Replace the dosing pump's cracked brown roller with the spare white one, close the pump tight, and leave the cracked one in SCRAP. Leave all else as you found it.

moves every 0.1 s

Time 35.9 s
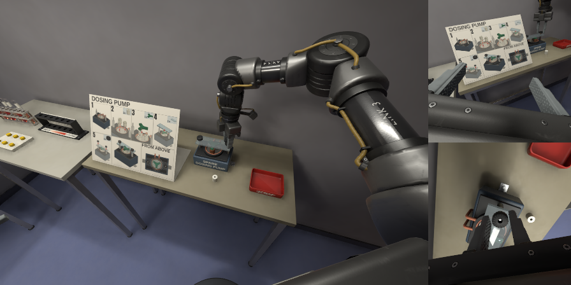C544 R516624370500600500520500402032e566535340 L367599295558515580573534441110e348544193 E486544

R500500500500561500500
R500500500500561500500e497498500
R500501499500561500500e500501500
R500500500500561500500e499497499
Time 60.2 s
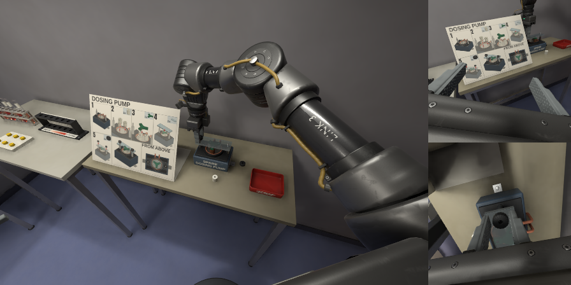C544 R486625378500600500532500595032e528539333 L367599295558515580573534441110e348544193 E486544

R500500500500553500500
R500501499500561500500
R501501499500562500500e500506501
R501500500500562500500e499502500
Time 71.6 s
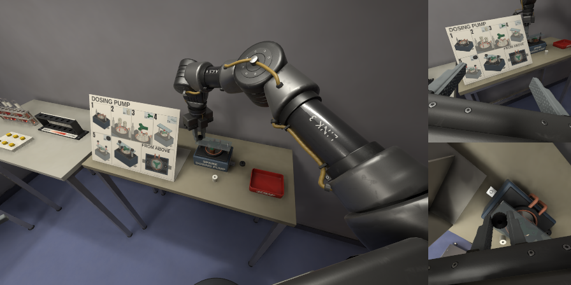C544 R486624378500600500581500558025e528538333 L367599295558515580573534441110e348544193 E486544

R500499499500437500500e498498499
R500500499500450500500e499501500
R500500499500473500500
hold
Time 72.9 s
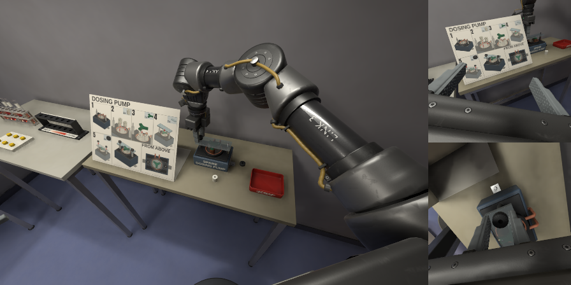C544 R486624378500600500545500589032e528539333 L367599295558515580573534441110e348544193 E486544

R500500500500560500500
R500501499500562499500e497508500
R500500500500563499500e499503500
R501500500500563500500e500500500
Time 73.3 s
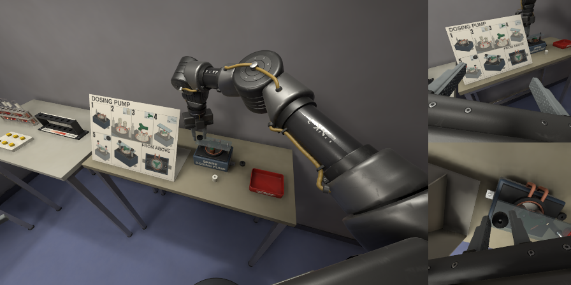C544 R486624378500600500598500518032e528542333 L367599295558515580573534441110e348544193 E486544

R500499500500562500500e500500500
R500500500500563500500e500500500
R500500500500562500500e500500500
R500500500500562500500e500500500
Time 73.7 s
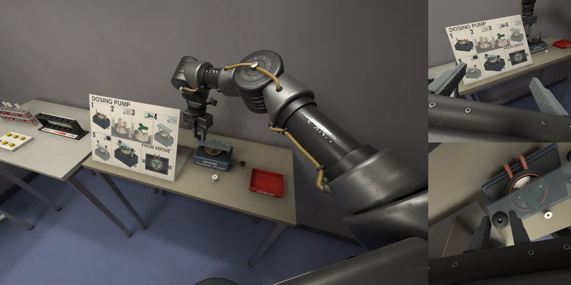C544 R486624378500600500585500447032e528542333 L367599295558515580573534441110e348544193 E486544

R501500499500562500500e500500500
R500500499500562500500e500500500
R500500500500563500500e500500500
R500500500500563500500e500500500
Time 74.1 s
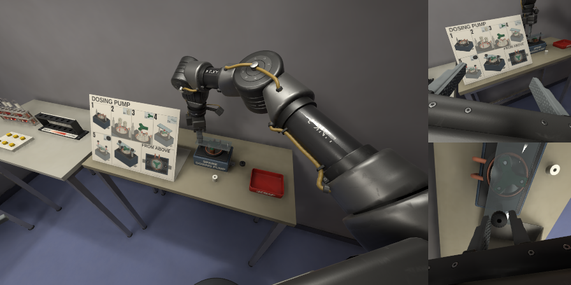C544 R486624378500600500509500400032e528542334 L367599295558515580573534441110e348544193 E486544

R501500500500562500500e500500500
R500499500500562500500e500500500
R501500500500562500500e500500500
R500500500500562500500e500500500
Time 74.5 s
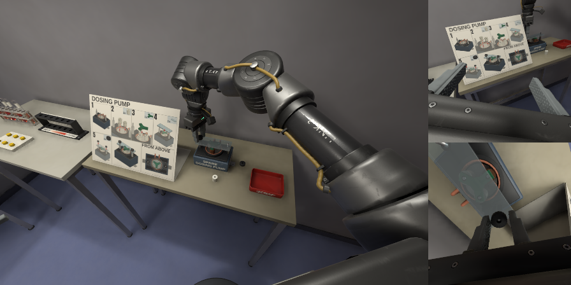C544 R486624378500600500440500420032e528542333 L367599295558515580573534441110e348544193 E486544

R500500500500562500500e500500500
R500500500500563500500
R500500500500563500500
R501500499500550500500
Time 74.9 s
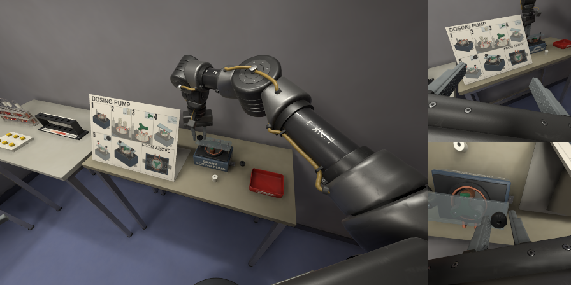C544 R486624378500600500400500500032e527544333 L367599295558515580573534441110e348544193 E486544

R501500500500528500500
hold
hold
R500499500500499500481
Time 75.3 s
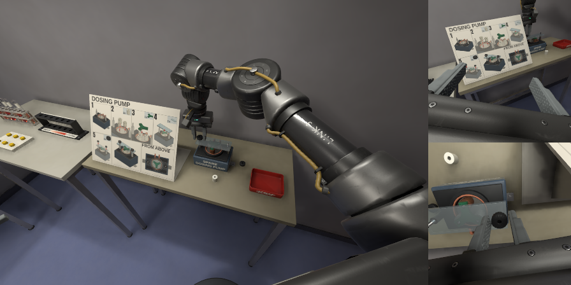C544 R487624378500600500401500515032e527546334 L367599295558515580573534441110e348544193 E486544

hold
hold
hold
hold
hold
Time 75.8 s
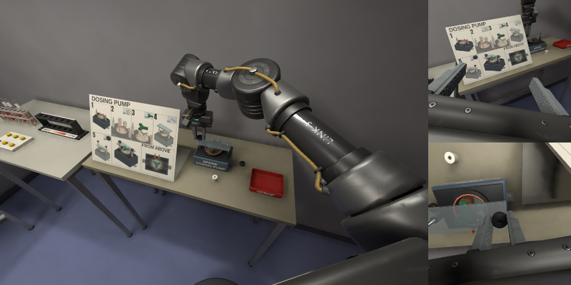C544 R487624378500600500401500515024e526546333 L367599295558515580573534441110e348544193 E486544

R499500500500488500500
R499500500500466500500
R499500500500447501500e507486501
R499500500500439501500
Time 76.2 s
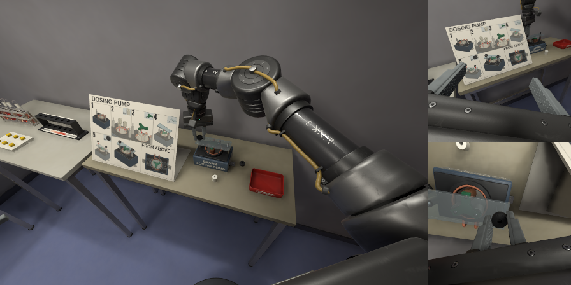C544 R486624378500600500401500487024e527544334 L367599295558515580573534441110e348544193 E486544

R499500500500437500500
R499500500500438500500
R499500500500438500500
R499500500500438500500e500495499
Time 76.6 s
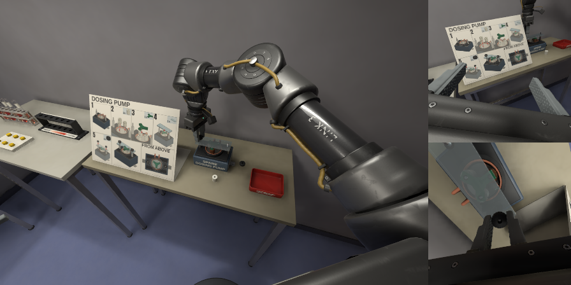C544 R486624379500600500451500413024e528538333 L367599295558515580573534441110e348544193 E486544

R499500500500438500500e501499500
R499500499500438500500e502501501
R499500499500438500500
R499500499499437500500e500501500
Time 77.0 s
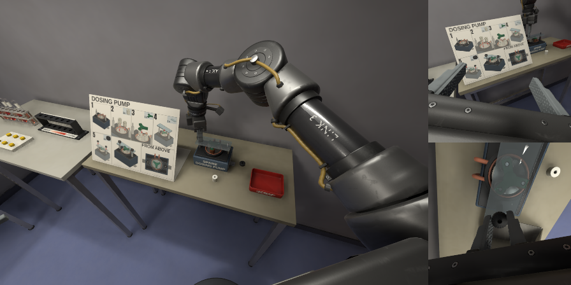C544 R487624378500600500521500402024e528537333 L367599295558515580573534441110e348544193 E486544

R499500499500437500500e499502500
R499500499500437500500e498502500
R499500499499438500500e500501500
R499500499500438500500e498502500
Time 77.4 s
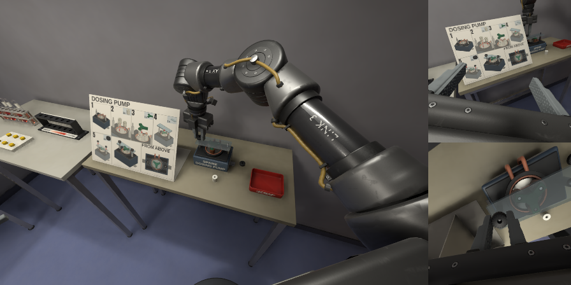C544 R486624378500600500592500460024e528538333 L367599295558515580573534441110e348544193 E486544

R499500499500438500500
R499500499500438500500e498498499
R499500499500437500500e499501500
R500500499500438500500e497503500
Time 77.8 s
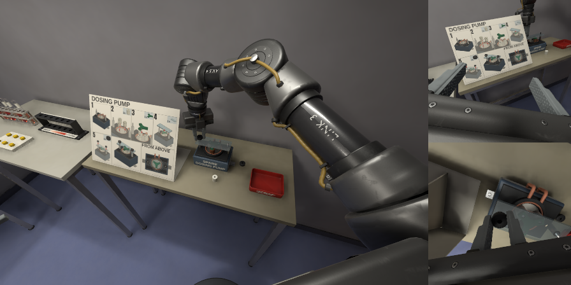C544 R486624378500600500592500540024e528537333 L367599295558515580573534441110e348544193 E486544

R500500499500437500500e498502500
R500500499500438500500e498502500
R500500499500450500500
R500500499500472500500
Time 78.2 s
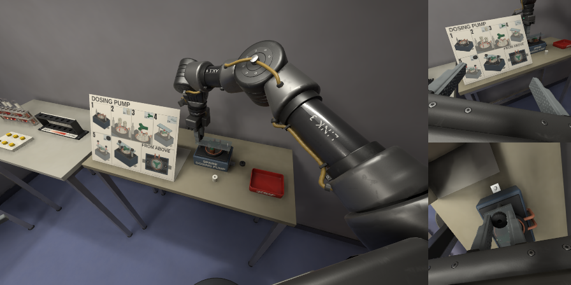C544 R487624378500600500535500594024e528538333 L367599295558515580573534441110e348544193 E486544

hold
hold
hold
R500500499500501500510
R500500499500501500508
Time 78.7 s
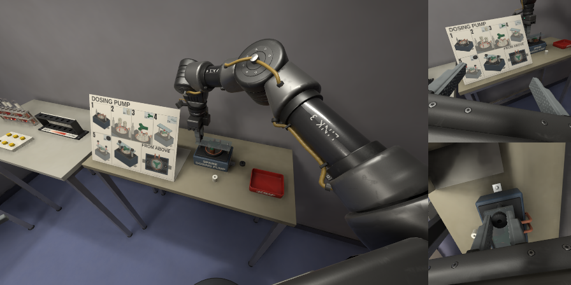C544 R487624378500600500527500596024e529537333 L367599295558515580573534441110e348544193 E486544

hold
R500500500
R500500501500513500500
R500500501500535500500
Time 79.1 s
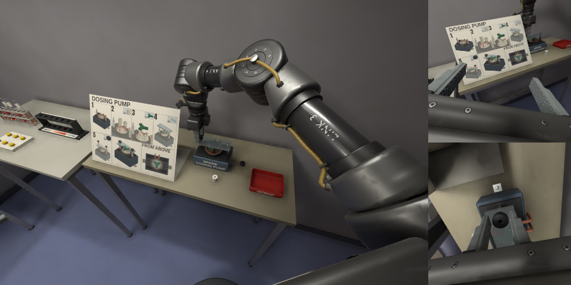C544 R486624378500600500532500595032e528538333 L367599295558515580573534441110e348544193 E486544

R500500500500553500500
R501500500500560500500
R501500500500563500500e499508501
R501500500500563500500e498505500
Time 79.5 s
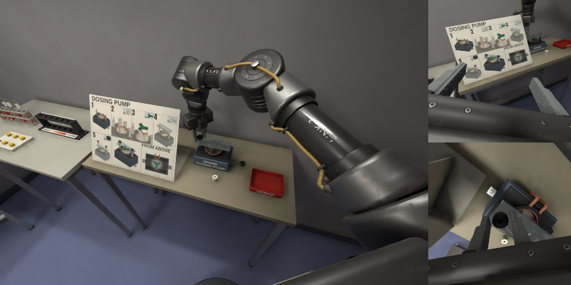C544 R486624378500600500588500547032e528542334 L367599295558515580573534441110e348544193 E486544

R500500499500562500500e498499499
R500500499500561500500
R500500500500562500500e500500500
R501500500500563500500e500500500
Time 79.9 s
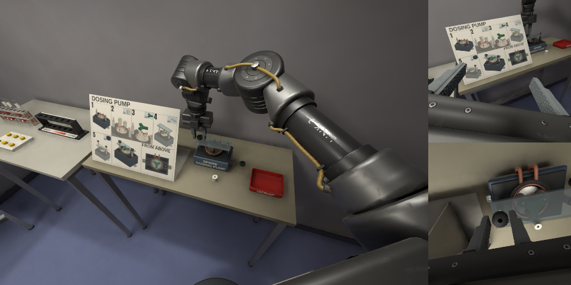C544 R486624378500600500594500466032e528542334 L367599295558515580573534441110e348544193 E486544

R501500500500562500500e498498499
R500500499500562500500e500500500
R500500500500562500500e500500500
R500500500500562500500e500500500
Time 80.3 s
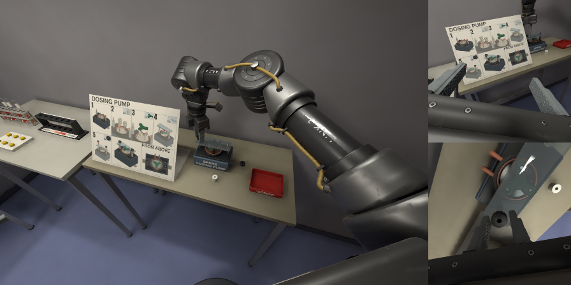C544 R486624378500600500539500408032e528542334 L367599295558515580573534441110e348544193 E486544

R501499500500562500500e500500500
R500499500500562500500e500500500
R500500500500563500500e500500500
R500500500500562500500e501498500
